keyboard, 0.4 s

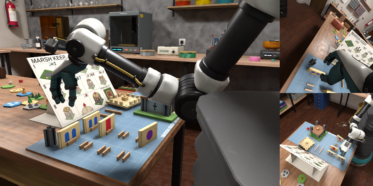R -226 198 616, -1 100 -1, -82 0 57, 37, tips 15 20 124, 24 73 125, 6 73 125, -10 40 66, -21 39 59. Base. Camera 357, 0 27 96, 100 0 0

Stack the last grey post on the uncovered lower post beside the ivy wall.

> a16 f11 s2 e16
